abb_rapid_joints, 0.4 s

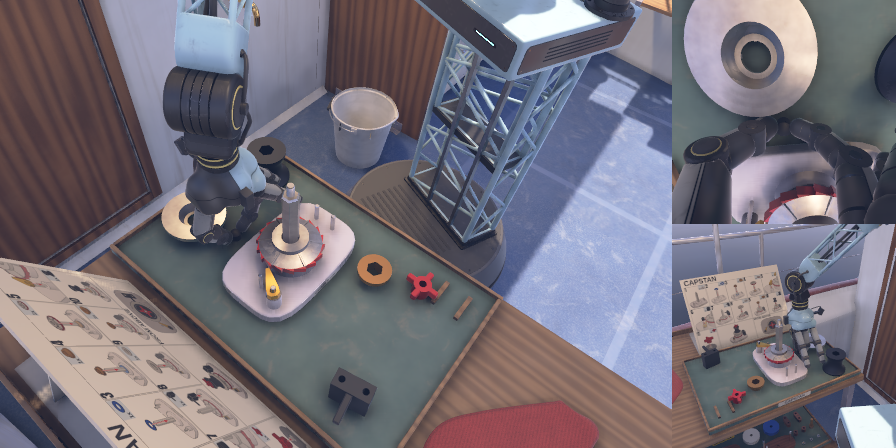R joints 6 55 35 98 135 -44 35, 704 213 37, -3 -4 -100, -95 -31 4, 12, tips 0 -19 176, 30 119 161, 0 16 177, -30 118 162. Torso joints 584. Camera 820 709 699, -33 -51 -79, -88 47 7
MoveAbsJ [6.0,55.4,35.0,98.3,135.0,-44.3,34.8], vmax, fine, tool0;
g_MoveTo 12.0;
Set_thumb [0.0,-19.0,175.5];
Set_index [30.3,119.2,161.4];
Set_middle [0.0,16.2,177.2];
Set_ring [-30.3,118.5,162.5];
Set_torso [584.3];

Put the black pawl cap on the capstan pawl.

MoveAbsJ [6.3,54.7,35.6,98.3,135.5,-45.1,34.5], vmax, fine, tool0;
g_MoveTo 0.0;
Set_thumb [0.0,-8.8,172.0];
Set_index [30.3,106.4,169.9];
Set_middle [0.0,1.1,171.5];
Set_ring [-30.3,107.6,170.1];
